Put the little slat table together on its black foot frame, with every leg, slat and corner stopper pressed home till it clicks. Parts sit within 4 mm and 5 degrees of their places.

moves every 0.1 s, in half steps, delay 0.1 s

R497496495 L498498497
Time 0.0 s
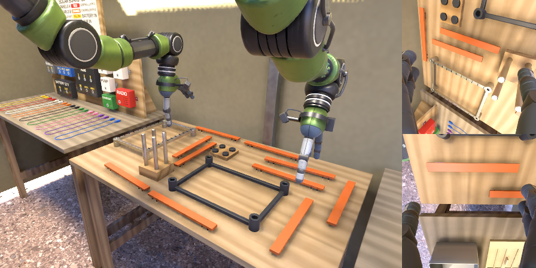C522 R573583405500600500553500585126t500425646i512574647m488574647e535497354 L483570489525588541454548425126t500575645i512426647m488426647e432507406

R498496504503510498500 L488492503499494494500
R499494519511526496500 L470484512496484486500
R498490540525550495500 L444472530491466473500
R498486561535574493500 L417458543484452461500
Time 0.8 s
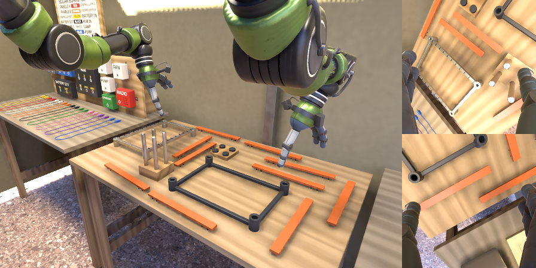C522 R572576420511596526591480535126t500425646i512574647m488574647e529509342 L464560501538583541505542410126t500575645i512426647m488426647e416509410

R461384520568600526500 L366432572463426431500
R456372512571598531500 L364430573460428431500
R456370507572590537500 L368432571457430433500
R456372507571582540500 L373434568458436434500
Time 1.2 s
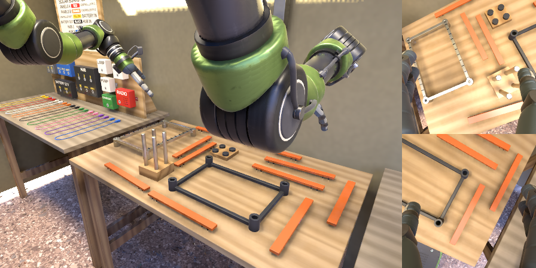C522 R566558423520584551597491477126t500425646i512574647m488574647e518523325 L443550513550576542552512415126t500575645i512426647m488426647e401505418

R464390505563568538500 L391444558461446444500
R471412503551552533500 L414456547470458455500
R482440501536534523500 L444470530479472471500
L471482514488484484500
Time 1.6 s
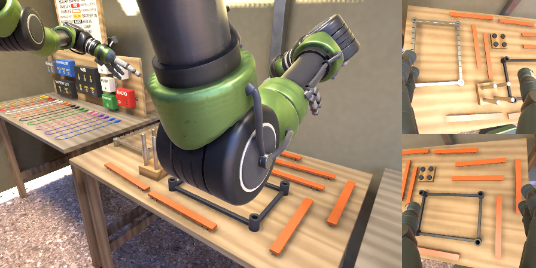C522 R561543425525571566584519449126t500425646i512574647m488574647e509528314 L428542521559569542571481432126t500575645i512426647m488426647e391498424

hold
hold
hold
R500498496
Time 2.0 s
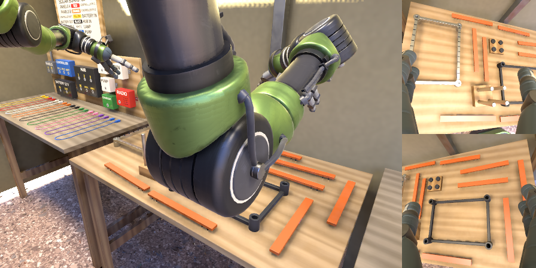C522 R561541425525568569582523447126t500425646i512574647m488574647e508529313 L427541522560568542572477435126t500575645i512426647m488426647e390497424

hold
hold
hold
R501498495 L500496493
L502494492
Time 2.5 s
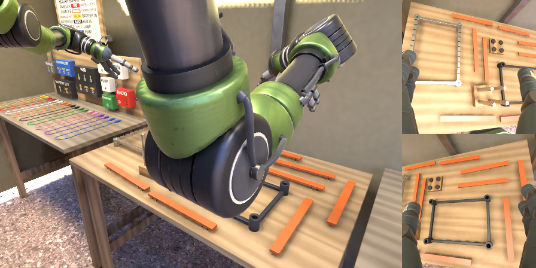C522 R561541425525568569582523447126t500425646i512574647m488574647e508529313 L427541522560568542572477435126t500575645i512426647m488426647e390497424

hold
R500498496
hold
hold
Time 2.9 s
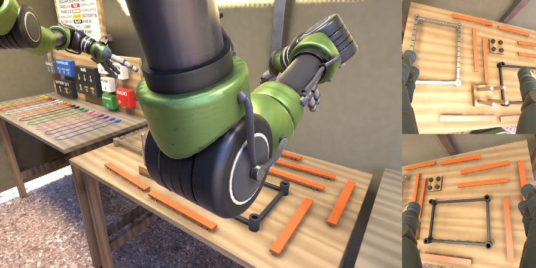C522 R561541425525568569582523447126t500425646i512574647m488574647e508529312 L427541522560568542572477435126t500575645i512426647m488426647e390498424

hold
R479510491494496497500t500507500i500493500m500493500 L503506477494496501500t500492500i500508500m500508500
R453520483485492495500t500512500i500488500m500488500 L505514453486490504500t500488500i500512500m500512500
R415538473474484492500t500511500i500489500m500489500 L510528418474484508500t500489500i500511500m500511500
R387548464466476489500t500511499i500490499m500490499 L512536389468476512500t500489500i500511500m500511500
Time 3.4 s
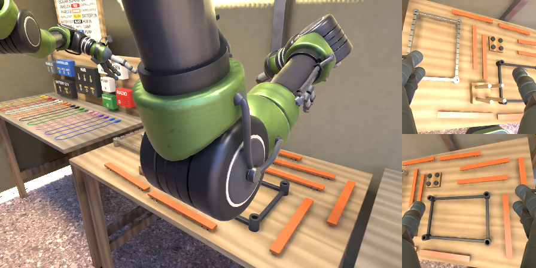C522 R555544423524572565584518449110t500436646i512563647m488563647e505529311 L427543517557572540575474439110t500564646i512437647m488437647e391504418

R366560459459470489500t500511500i500489500m500489500 L513544370461472516500t500489500i500511500m500511500
R355564456456466491500t500511500i500489500m500489500 L514548360459468517500t500489500i500511500m500511500
R352568456454464492500t500512500i500488500m500488500 L517550357459466517500t500489500i500511500m500511500
R350568455455462494500t500511500i500489500m500489500 L518552356460464518500t500489500i500511500m500511500
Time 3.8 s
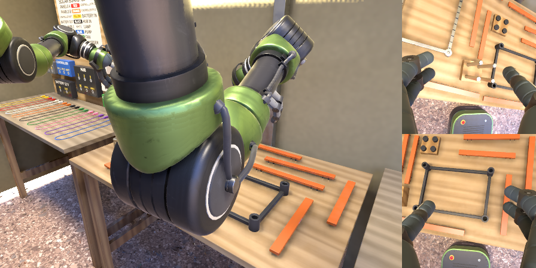C522 R533554417519584551592503462083t500449646i512550647m488550647e500531308 L429551496544584532586471458084t500551646i512450647m488450647e395519400

R350568455456462495500t500511500i500489500m500489500 L519552357461462520500t500489500i500511500m500511500
R348568456457460497500t500511500i500488500m500488500 L517552357462462522500t500489500i500511500m500511500
R348570456456460500500t500512500i500488500m500488500 L517552357464462521500t500489500i500512500m500512500
R348570456457458502500t500512500i500488500m500488500 L517554357465462523500t500488500i500512500m500512500
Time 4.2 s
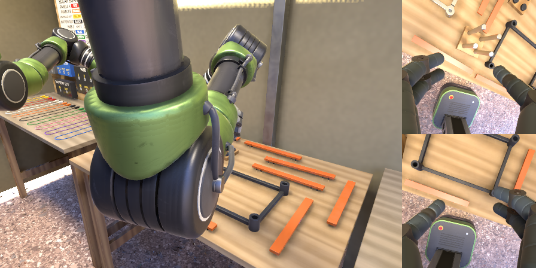C522 R509565410513593534598493482056t500463646i512536647m488536647e496531307 L431560474528594521595475483057t500538646i512463647m488464647e398528380

R348570456458458503500t500512500i500488500m500488500 L517554357468460525500t500488500i500512500m500512500
R350568455459458505500t500503500i500499500m500499500 L518554358469460527500t500494500i500505500m500505500
R356566458461458509500t500509497i500493498m500493498 L516550364474460527500t500491497i500507498m500507498
R369560460466462508500t500504500i500496500m500496500 L513546375476464526500t500496500i500504500m500504500
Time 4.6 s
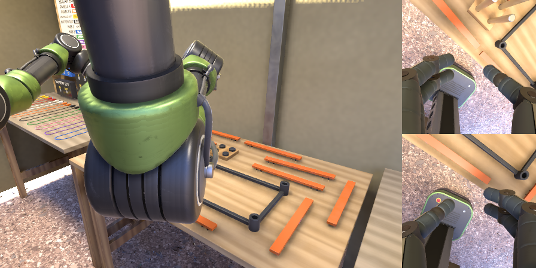C522 R485576403506599514600493506037t500473645i512527647m488527647e493530311 L434569452512599509599488507036t500526645i512474647m488474647e399532361

R392548468473468509500t500505500i500495500m500495500 L510536397481470520500t500493498i500505499m500505499
R418536473479476507500t500500501i500499501m500499501 L508528422486478515500t500485495i500512497m500512497
R450522485t500511497i500492498m500492498 L504516451492486509500t500498500i500502500m500502500
Rt500501500i500498500m500498500 Lt500492498i500507498m500507498
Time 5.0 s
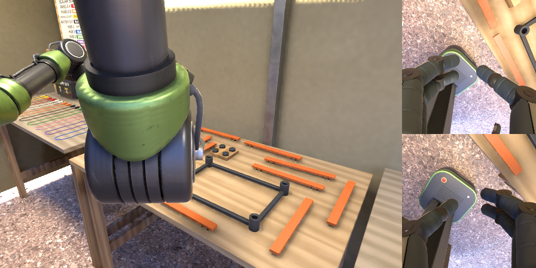C522 R471583399501600501598499522026t500479645i512522646m488522646e491529316 L435574438501600501598499522015t500515642i512483645m488483645e398532350

Rt500506499i500495499m500495499 L501502490t500508503i500496502m500496502
Rt500495502i500502501m500502501 Lt500506502
R501498497t500496501
hold
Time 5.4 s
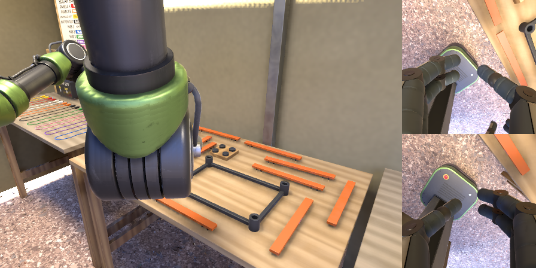C522 R469584399500600500597500522024t500479645i512520646m488520646e491529316 L435574437500600500597500523024t500521645i512479647m488480647e398532350

hold
hold
hold
L500500500
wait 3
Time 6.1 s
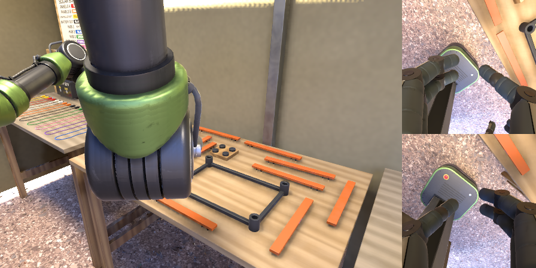C522 R469584398500600500597500522026t500477646i512521647m488521647e491529316 L435575437500600500597500523026t500522645i512479647m488479647e398532350

hold
B504504499
B510512497
B518521495
B525528494
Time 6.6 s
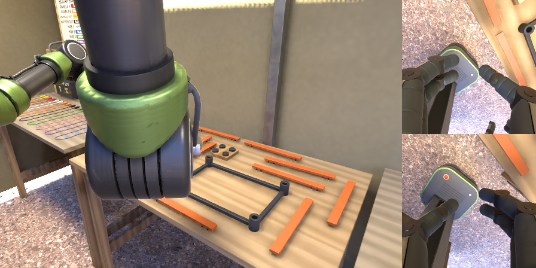C522 R469583401500600501598500522026t500477646i512521647m488521647e489529321 L435574439500600500597500522026t500522645i512479647m488479647e396532356

B532535492
B538542491
B543547489
B545550489
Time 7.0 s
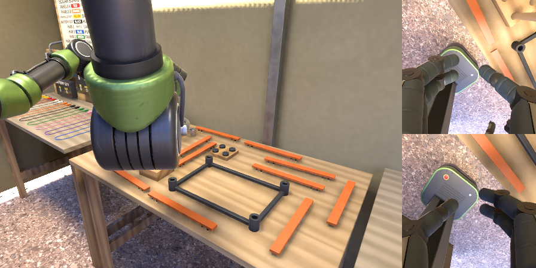C522 R465583421500600501598500520026t500477646i512521647m488521647e484529341 L432574460500600500598500520026t500522645i512479647m488479647e392532378

B547552488
B547553488
B547552488
B544549489
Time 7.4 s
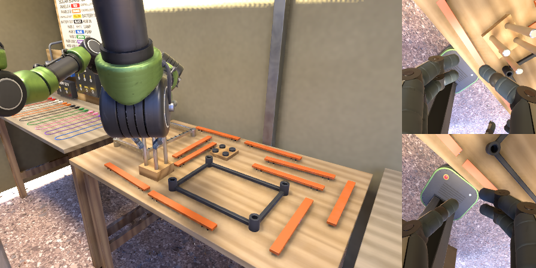C522 R461584447500600500599500516026t500477646i512521647m488521647e477529367 L429575488500600500599500517026t500522645i512479647m488479647e386532407

B541545490
B536540491
B530534492
B523526493
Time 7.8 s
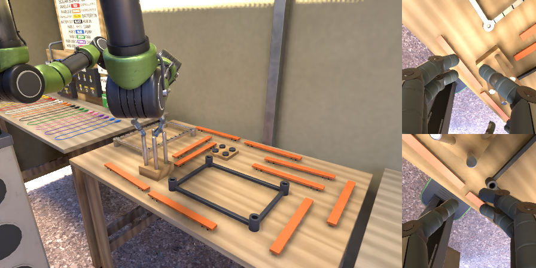C522 R459584470500600500599500513026t500477646i512521647m488521647e472529387 L428575512500600500599500514026t500522645i512479647m488479647e383532430

B516518496
B509510498
hold
hold
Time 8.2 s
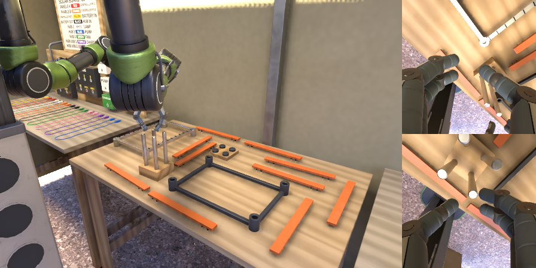C522 R458584478500600500599500512026t500477646i512521647m488521647e471529393 L427575520500600500599500513026t500522645i512479647m488479647e382532437

hold
hold
hold
hold
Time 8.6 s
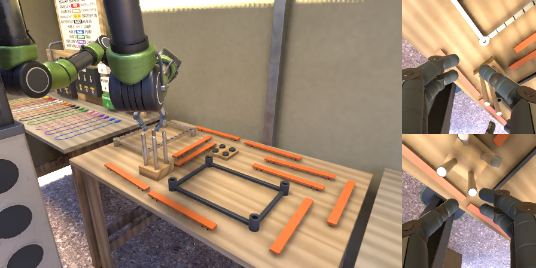C522 R458583477500600501599500512026t500477646i512521647m488521647e471529394 L428574519500600500599500513026t500522645i512479647m488479647e382532437

hold
hold
hold
R503506494
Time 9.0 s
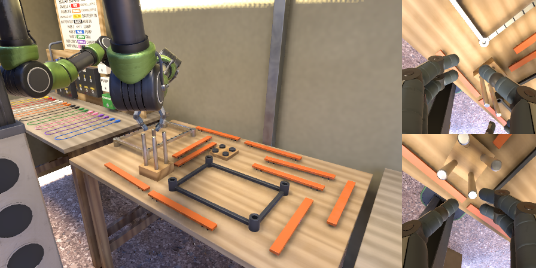C522 R458584478500600500599500512026t500477646i512521647m488521647e471529394 L427575520500600500599500513026t500522645i512479647m488479647e382532437

R505514493
R506518494500498500500
R504514495
R502508496
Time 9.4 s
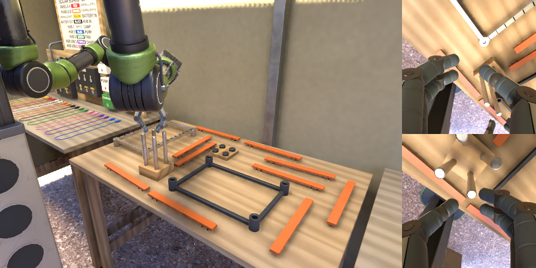C522 R459586477500600500599500513026t500477646i512521647m488521647e471529393 L428575520500600500599500513026t500522645i512479647m488479647e382532437

hold
hold
hold
R499512498
R497526499498500501500
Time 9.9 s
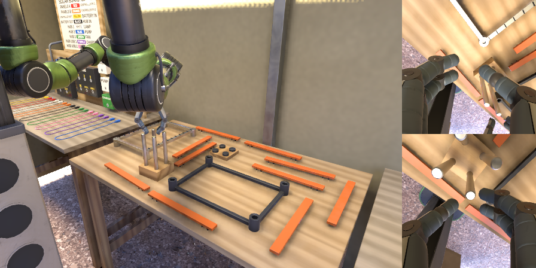C522 R459586477500600500599500513027t500477646i512521647m488521647e471529393 L428575520500600500599500513026t500522645i512479647m488479647e382532437

R497540499
R497548499
R499548498
R499544498
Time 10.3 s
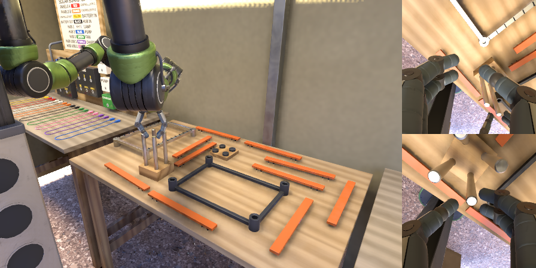C522 R459592478500600499599500513026t500477646i512521647m488521647e471529394 L428575520500600500599500513026t500522645i512479647m488479647e382532437

R500534496
R500524496
R500514496
hold
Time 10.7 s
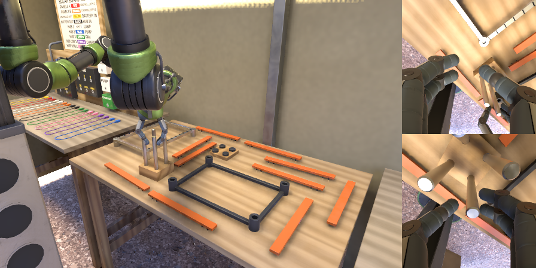C522 R459598477500600499599500513026t500477646i512521647m488521647e471529395 L428575520500600500599500513026t500522645i512479647m488479647e382532437

hold
hold
R502500499t500504500i500496500m500496500
R502500499502500499500t500505500i500495500m500495500
Rt500505500i500495500m500495500
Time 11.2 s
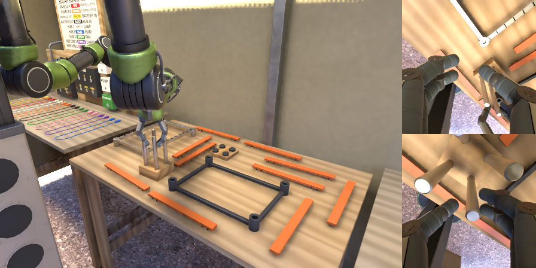C522 R459599477500600499599500513023t500479646i512519647m488519647e471529395 L428575520500600500599500513026t500522645i512479647m488479647e382532437

Rt500505500i500495500m500495500
R499500498t500505500i500495500m500495500
Rt500505500i500495500m500495500
Rt500503499i500497499m500497499
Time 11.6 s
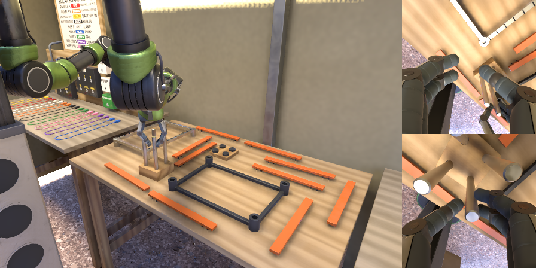C522 R459599478500600500599500513011t500486646i512514647m488514647e471529395 L428575520500600500599500513026t500522645i512479647m488479647e382532437

Rt500510496i500492497m500492497
Rt500516492i500487494m500487494
R501496497t500516492
R501488497m500488495 L504500495
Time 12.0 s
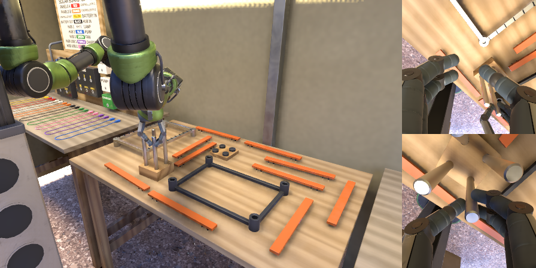C522 R459599478500600500599500513004t500489644i512510646m488511646e471529395 L428575520500600500599500513026t500522645i512479647m488479647e382532437

R501476497i500488495m500487495 L508500493
R501458497t500515493 L512502489
R499442498m500486494 L514504485
R497424499 L520506482
